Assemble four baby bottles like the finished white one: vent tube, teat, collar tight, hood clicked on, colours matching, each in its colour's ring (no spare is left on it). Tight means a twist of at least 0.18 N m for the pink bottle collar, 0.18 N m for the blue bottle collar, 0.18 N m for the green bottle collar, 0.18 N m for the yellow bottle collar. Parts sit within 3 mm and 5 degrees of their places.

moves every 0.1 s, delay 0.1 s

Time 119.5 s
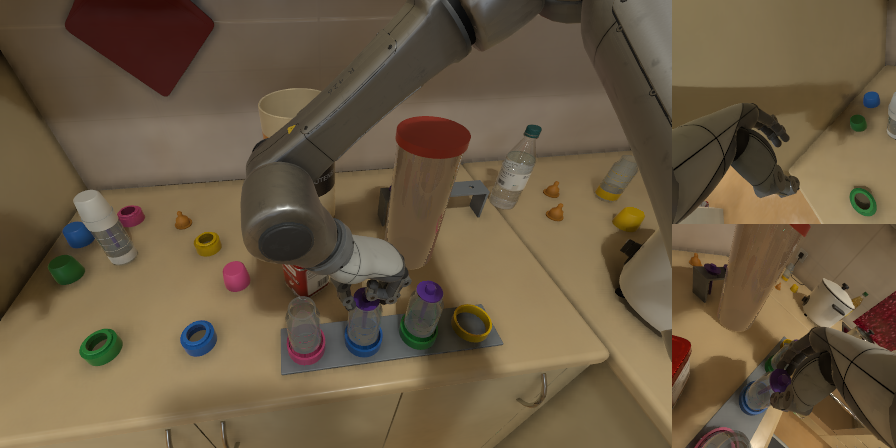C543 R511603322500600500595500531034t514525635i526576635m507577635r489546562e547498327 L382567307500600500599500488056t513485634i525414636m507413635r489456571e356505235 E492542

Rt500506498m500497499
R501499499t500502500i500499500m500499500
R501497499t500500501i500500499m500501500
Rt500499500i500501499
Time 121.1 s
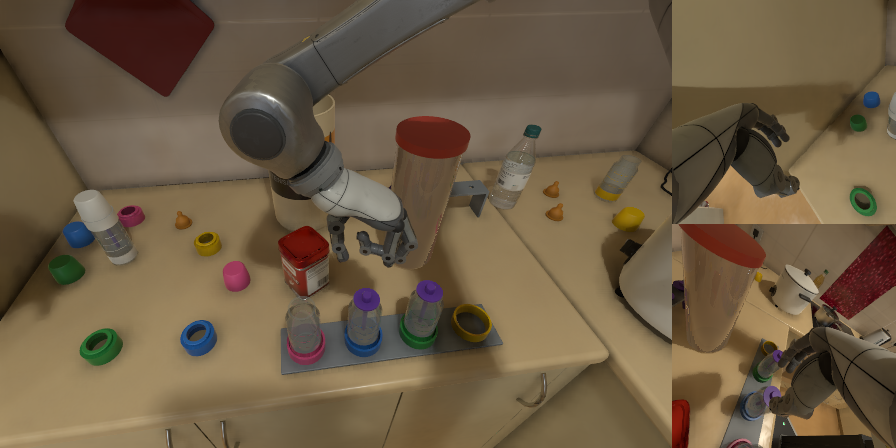C543 R509583331500600500598500480047t513519635i526582635m507583636r489543571e556493325 L381567307500600500599500488056t513485634i525414636m507413635r489456571e356505235 E492542

R497491538500538500500e498514509
R498494539500537500500
R499496540501537500500
R500498542501537500500
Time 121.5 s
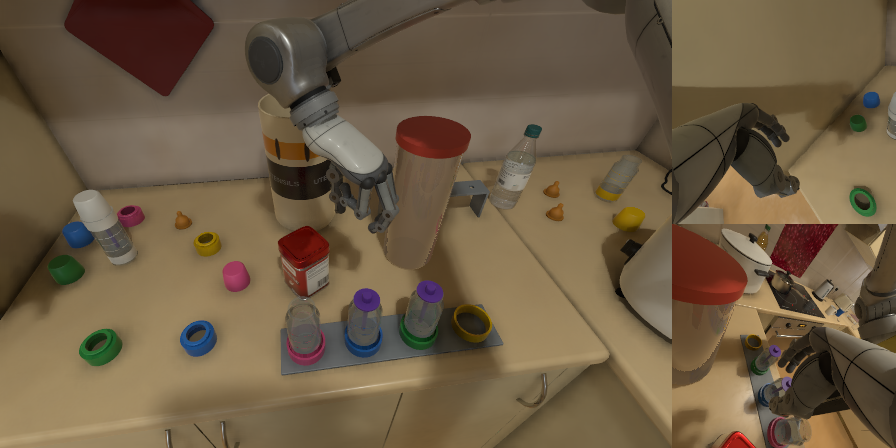C543 R507580348500600499571499430047t513519635i526582635m507583636r489543571e555500329 L382567307500600500599500488056t513485634i525414636m507413635r489456571e356505235 E492542

R502500543501536501500
R504502543501536500500
R506503543501536500500
R509504543502536500500e498530512
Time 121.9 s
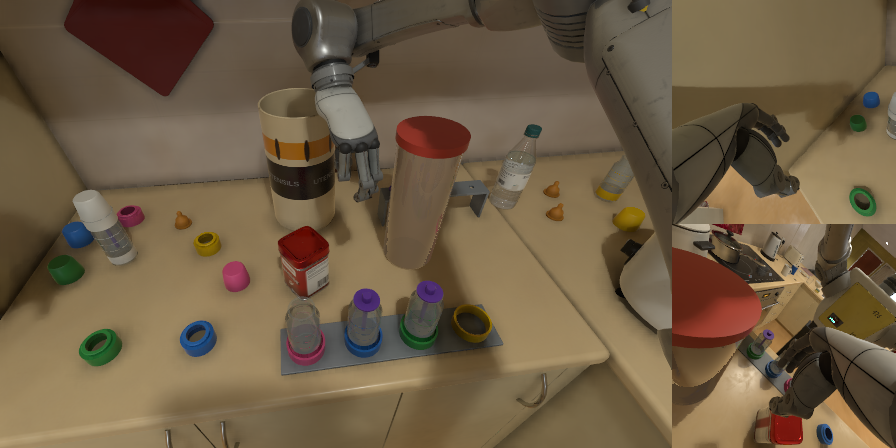C543 R508580367500600499523499403047t513519635i526582635m507583636r489543571e555512334 L381567307500600500599500488056t513485634i525414636m507413635r489456571e356505235 E492542

R512505542502535500500e499531511
R515507540501535500500e501534511
R519510539501535500500e505539511
R525512537502534500500e511540510
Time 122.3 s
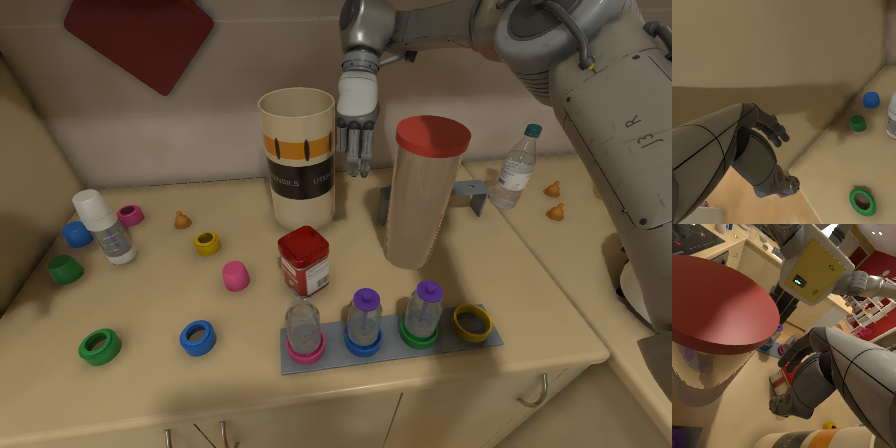C543 R513582386500600499470499405047t513519635i526582635m507583636r489543571e557526339 L381566307500600500599500488056t513485634i525414636m507413635r489456571e356505235 E492542

R530515534502533500500
R534519529501532500500
R536522523501530500500
R533524515501525500500
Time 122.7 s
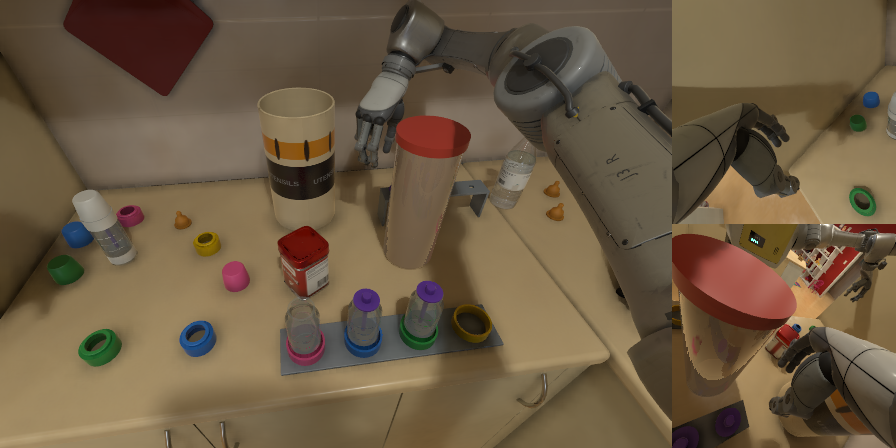C543 R525589401500600499428500430047t513519635i526582635m507583636r489543571e566537340 L381566306500600500599500488056t513485634i525414636m507413635r489456571e355505234 E492542

R528525507501519500500
R518522503501513500500
R510518500501508500500
R504512498
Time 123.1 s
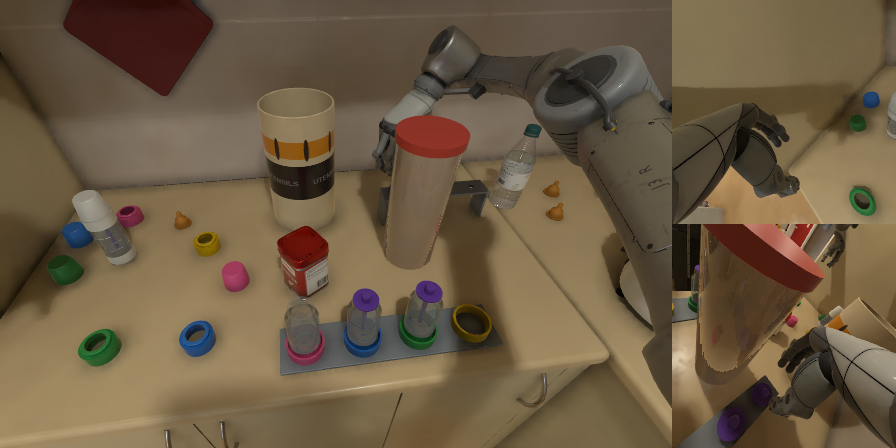C543 R534599405500600499413500451047t513519635i526582635m507583636r489543571e576539339 L381566306500600500599500488056t513485634i525414636m507413635r489456571e355505234 E492542

R502507498501501500500
hold
hold
hold
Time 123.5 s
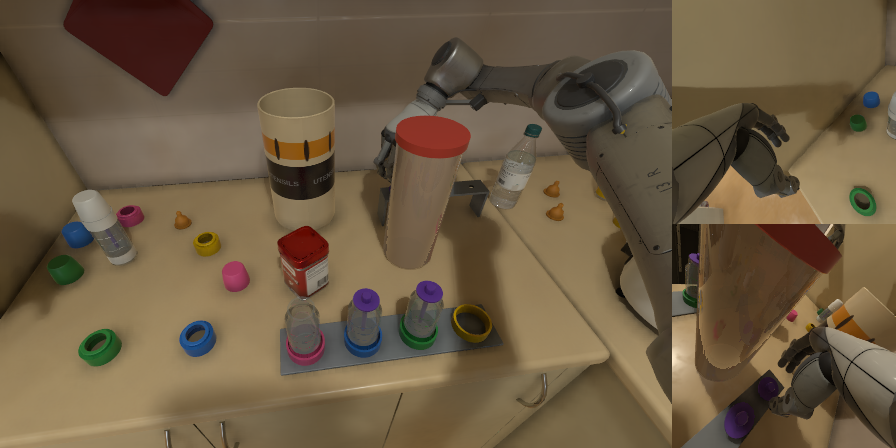C543 R535601405500600500412500453047t513519635i526582635m507583636r489543571e577540339 L381566306500600500599500488056t513485634i525414636m507413635r489456571e355505234 E492542

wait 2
R500500497
hold
R500499497
hold
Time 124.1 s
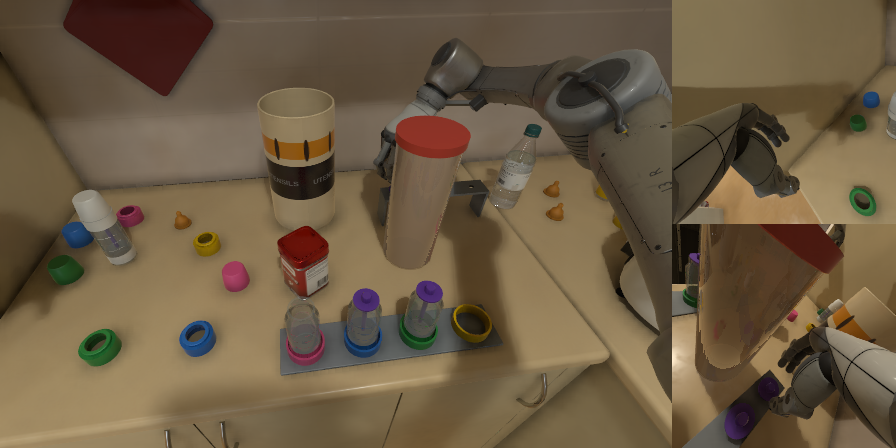C543 R535602405500600500412500453047t513519635i526582635m507583636r489543571e578539338 L381566306500600500599500488056t513485634i525414636m507413635r489456571e355505234 E492542

hold
R501505498
R500511497
R500515496
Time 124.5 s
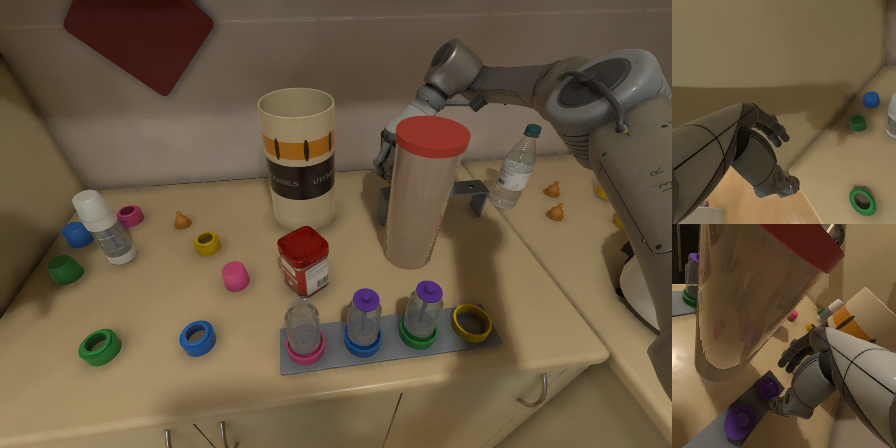C543 R535603404500600500412500453047t513519635i526582635m507583636r489543571e578540339 L381566307500600500599500488056t513485634i525414636m507413635r489456571e355505235 E492542

R500516496499500501500
R500515498
R501512498t501503500i500499501m500498500
R501508498t501506500i500496501m500494500
